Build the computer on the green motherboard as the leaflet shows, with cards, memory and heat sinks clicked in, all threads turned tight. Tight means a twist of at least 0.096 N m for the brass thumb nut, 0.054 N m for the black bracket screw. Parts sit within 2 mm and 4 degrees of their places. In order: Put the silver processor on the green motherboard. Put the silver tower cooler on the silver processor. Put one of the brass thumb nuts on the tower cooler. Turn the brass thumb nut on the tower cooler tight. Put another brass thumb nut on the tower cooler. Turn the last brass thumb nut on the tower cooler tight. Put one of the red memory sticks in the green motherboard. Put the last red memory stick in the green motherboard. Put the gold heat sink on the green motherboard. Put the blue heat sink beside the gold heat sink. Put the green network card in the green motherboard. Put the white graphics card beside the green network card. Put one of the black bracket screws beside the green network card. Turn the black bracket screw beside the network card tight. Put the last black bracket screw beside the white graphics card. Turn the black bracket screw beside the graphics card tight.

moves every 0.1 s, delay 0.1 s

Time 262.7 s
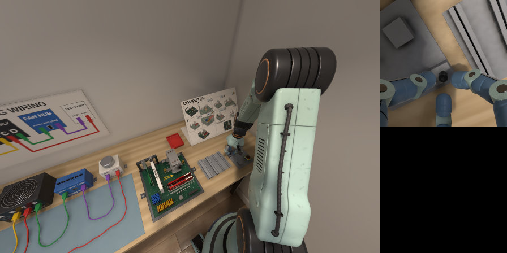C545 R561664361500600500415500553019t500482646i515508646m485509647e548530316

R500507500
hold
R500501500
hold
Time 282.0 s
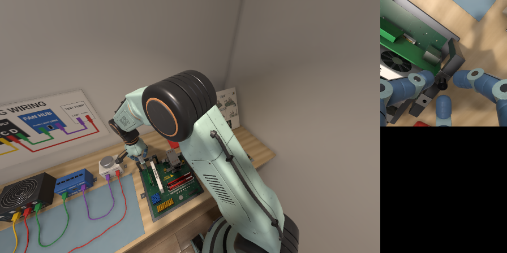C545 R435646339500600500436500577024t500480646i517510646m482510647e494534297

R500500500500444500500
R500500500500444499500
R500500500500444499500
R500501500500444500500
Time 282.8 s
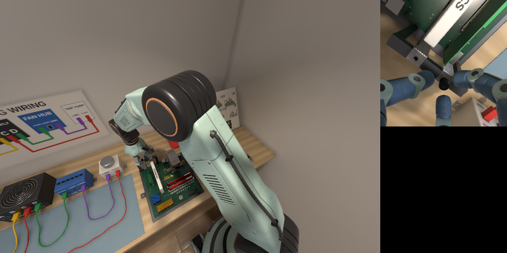C545 R435646339500600500429500430024t500480646i517510646m482510647e494534297

R500500500500445500500
R500500500500445500500
R500500500500444500500
R500500500500444500500
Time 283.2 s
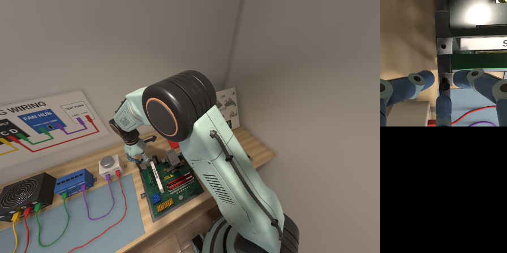C545 R435646339500600500504500400024t500480646i517510646m482510647e494534298

R500500500500448500500
R500500500500467500500
hold
hold
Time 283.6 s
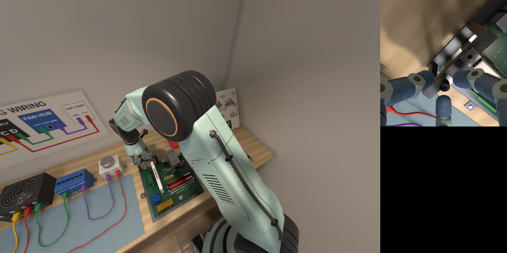C545 R435646339500600500567500426024t500480646i517510646m482510647e494534298

hold
R500500500500500500500
Rt500505500i497498500m505497499
R500501500
R501502500t500505500i497498500m505497500
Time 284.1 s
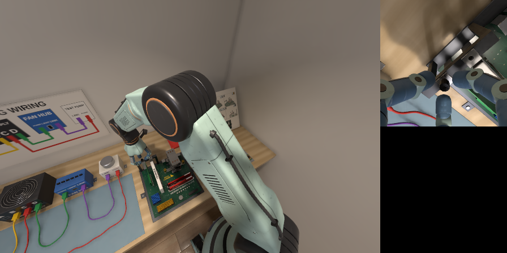C545 R435646339500600500568500427020t500482647i516509646m484509646e494534298

Rt500505500i496498500m504498500
Rt500505500m504498500
Rt500504500i496498500m504498500
R500500500500504500500t500499500i496498500m500500499
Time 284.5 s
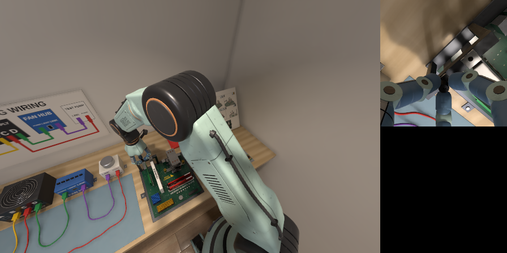C545 R436646339500600500568500427010t500488647i512507646m488507647e494534298

R500500500500523500500t500501499i499500500m502499499
R500501500500544500500t500506497i495497497m507496496
R500500500500554500500t500510496i491495494m511493494
R500500500500556500500t500512495i487493492m514491492
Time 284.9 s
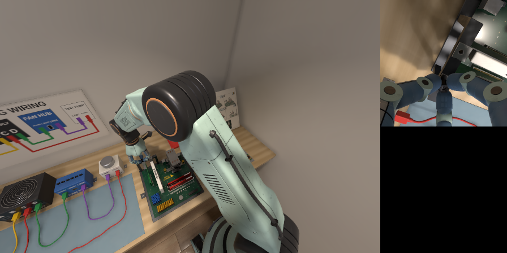C545 R436646339500600500530500405008t500489646i511506646m490507646e494534298

R500500500500556500500t500511495
R500500500500556500500
R500500500500556500500
R500500500500556500500m512491492
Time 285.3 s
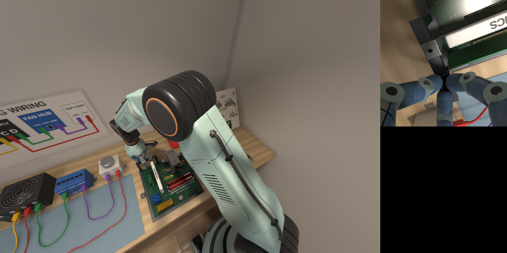C545 R436647339500600500451500413006t500490646i511506646m491507646e494534298

R499500500500556500500
R499500500500555500500
R499500500500555500500
R499500500500556500500
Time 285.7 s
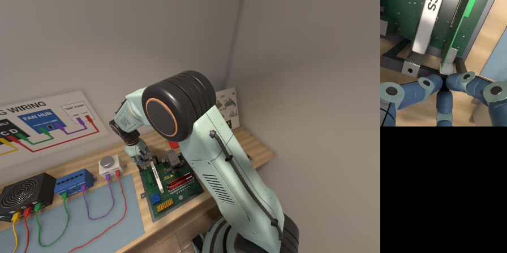C545 R436647339500600500401500489006t500490647i511505646m491507646e494534298

R499500501500556500500
R499499501500555500500
R499499501500555500500
R499500501500555501500
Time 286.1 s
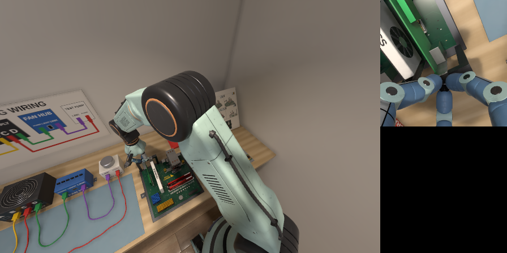C545 R436646339501600500418501557006t500489647i511505646m491506646e494534298

R499500501500557501500t500511494i487495493
R499499501500556500500
R499499501501555500500
R500500501501556500500
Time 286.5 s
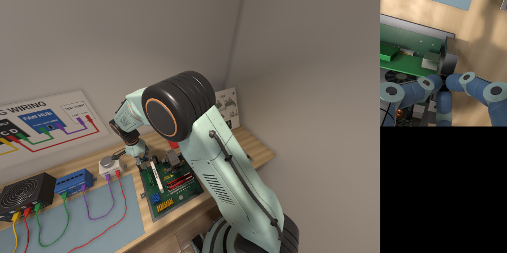C545 R436647338501600500499500600006t500489647i510506646m490506646e494534298

R500499501500555500500
R500499502500556500500
R500499501501555500500
R500499501501556500500
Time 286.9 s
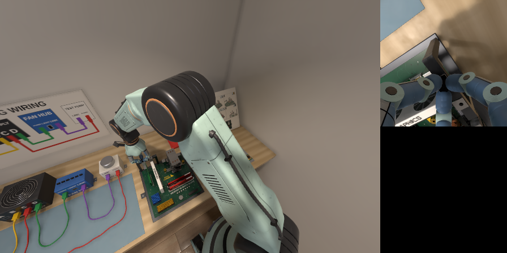C545 R436647339501600500565500576006t500489647i510506646m490506646e494535298

R500499501500556500500
R500499501500556500500
R500499501501555500500
R501499501501552500500i489495494
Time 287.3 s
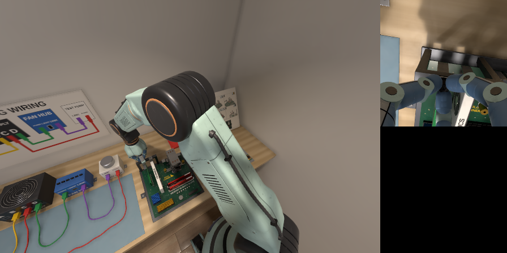C545 R436647339500600500600500502006t500490646i510506646m490506646e494535298

R501499500500532500500
R500499500500513500500
hold
Rt500507496i493496496m510494495
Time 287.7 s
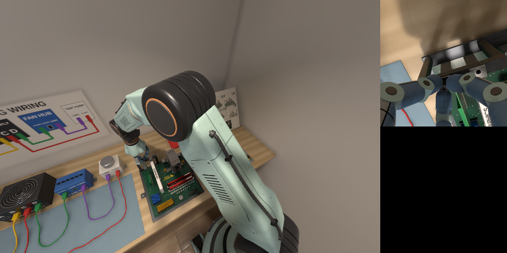C545 R436647339500600500593500463007t500490646i510507646m490506646e494534298

Rt500506497i495497497m507496496
Rt500502499i498499499m503498499
R501498500500496500500t500499500i501500500m499500500
R501498500500477500500t500497500i502501500m497501500
R500499500500456500500t500495500i504503500m496502500
R500500500500446500500t500492499i506504500m494504499
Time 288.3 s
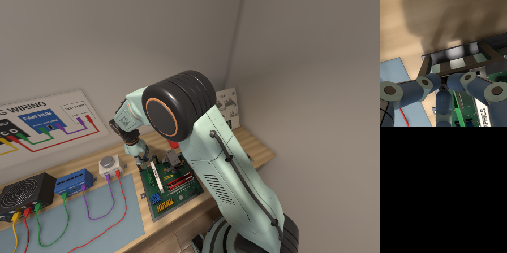C545 R436646339500600500597500477011t500487647i511507646m488507647e494534298

R500500500500445500500t500494500i505502500m496503500
R500500500500444500500
R500500500500445500500m499500500
R500500500500445500500
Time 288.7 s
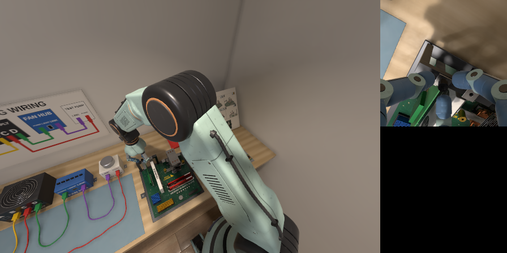C545 R436646339500600500583500556023t500480646i517510646m483510646e494534297

R500500500500444500500
R500500500500444500500
R500500500499445500500
R500500500499444499500
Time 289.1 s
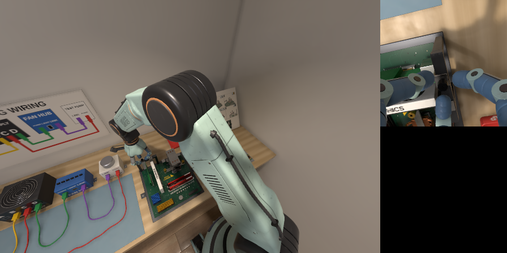C545 R436646339500600501515499599024t500480647i517510646m483510646e494534297

R500500500500444500500
R500500500500444500500
R500500500500444500500
R500500500500444500500
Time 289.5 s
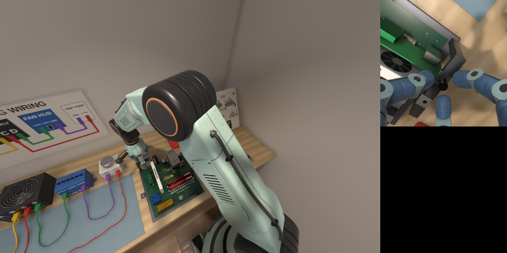C545 R436646339500600500437500577024t500480647i517510646m483510646e494534298

R500500500500444500500
R500500500500445500500
R500500500500445500500
R500500500500444500500
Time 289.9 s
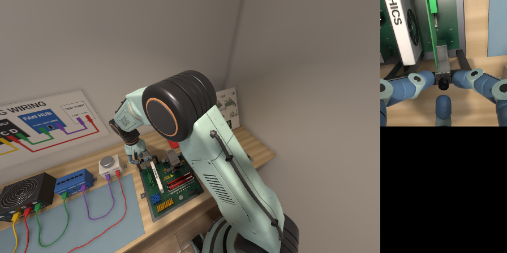C545 R436646339500600500400500505024t500480647i517510646m483510646e494534297

R500500500500445500500
R500500500500444500500
R500500500500444500500
R500500500500444500500
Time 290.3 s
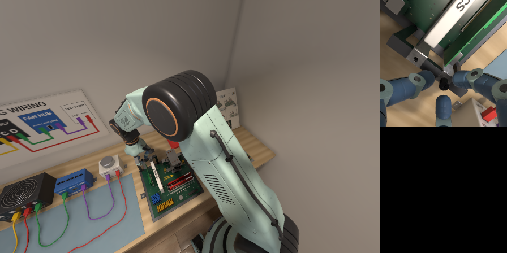C545 R436646339500600500429500429024t500480647i517510646m483510646e494534298

R500500500500445500500
R500500500500445500500
R500500500500445500500
R500500500500445500500
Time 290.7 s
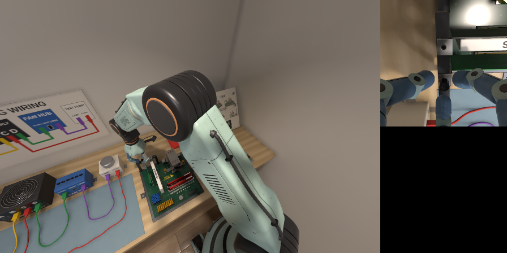C545 R436646339500600500505500400024t500480647i517510646m483510646e494534298

R500500500500448500500
R500500500500467500500
R500500500500489500500
hold
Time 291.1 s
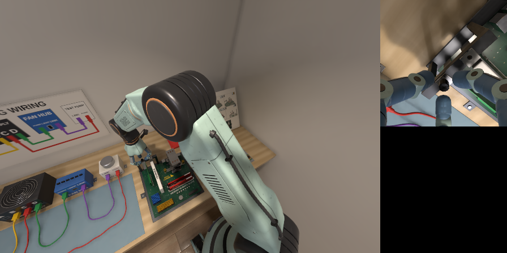C545 R436646339500600500567499426024t500480647i517510646m483510646e494534298

hold
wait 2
R500501500
hold
hold
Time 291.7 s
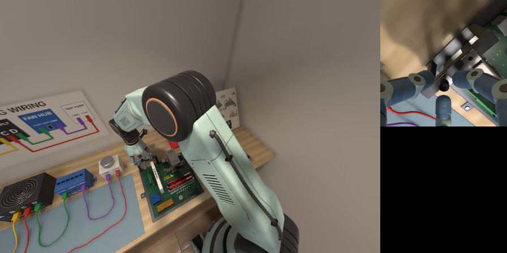C545 R436646339500600500569500427024t500480647i517510646m483510646e494534298

hold
R500501500t500505500i497498500m504498500
hold
R500501500t500505500i496498500
Rt500505500i496498500m504498500
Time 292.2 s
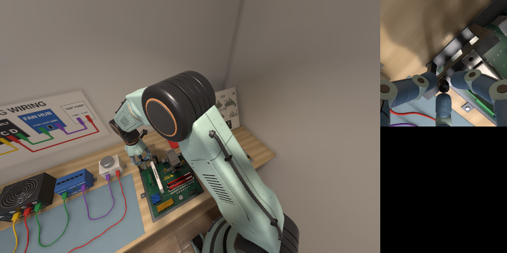C545 R436647339500600500568500427017t500484647i515508646m485508646e494535298

Rt500505500i496498500m504498500
R500500500500504500500t500504500i496498500m504498500
R500500500500523500500t500501500i498499500m502499500
R500500500500544500500t500504497i496497497m505497497
